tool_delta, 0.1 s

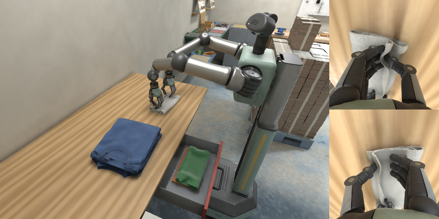R 55 740 1337, 2 100 0, 92 -2 -40, 30, tips 0 -26 145, 23 22 147, 0 21 147, -23 22 147. L -30 746 1166, 13 99 -6, -90 14 41, 3, tips 0 8 143, 23 -6 145, 0 -13 147, -23 -4 145. Base. Camera 1635, 2 55 83, 100 -3 0

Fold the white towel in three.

R500499501499500500491t500506500i500496500m500497500r500496500 L500500500500500500497t500491496i500503499m500509496r500502499 B500500500
